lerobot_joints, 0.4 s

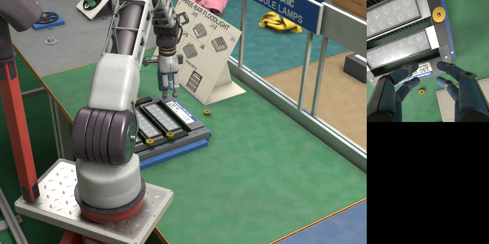R joints -12 53 83 0 45 -25, 880 139 104, 0 0 -100, 80 60 0, 36, tips 18 -26 146, 18 26 146, -18 25 146, -18 -26 146. Torso joints 488. Base. Camera -666 -590 1128, 76 33 -56, 40 -92 0
{"j1.pos": -12.3, "j2.pos": 52.6, "j3.pos": 82.7, "j4.pos": -0.1, "j5.pos": 44.8, "j6.pos": -24.9, "grip.pos": 28, "thumb_x.pos": 18.2, "thumb_y.pos": -25.9, "thumb_z.pos": 146.3, "index_x.pos": 18.4, "index_y.pos": 26.0, "index_z.pos": 146.3, "middle_x.pos": -18.4, "middle_y.pos": 24.9, "middle_z.pos": 145.9, "ring_x.pos": -18.4, "ring_y.pos": -25.6, "ring_z.pos": 146.2, "t1.pos": 488.3, "forward.pos": 0.0, "left.pos": 0.0, "turn_left.pos": 0.0}

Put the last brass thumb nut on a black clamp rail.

{"j1.pos": -7.6, "j2.pos": 55.4, "j3.pos": 76.8, "j4.pos": 0.0, "j5.pos": 47.9, "j6.pos": -67.2, "grip.pos": 28, "thumb_x.pos": 18.0, "thumb_y.pos": -25.7, "thumb_z.pos": 146.3, "index_x.pos": 18.4, "index_y.pos": 25.5, "index_z.pos": 146.4, "middle_x.pos": -18.4, "middle_y.pos": 25.1, "middle_z.pos": 145.9, "ring_x.pos": -18.4, "ring_y.pos": -25.7, "ring_z.pos": 146.2, "t1.pos": 488.3, "forward.pos": 0.0, "left.pos": 0.0, "turn_left.pos": 0.0}
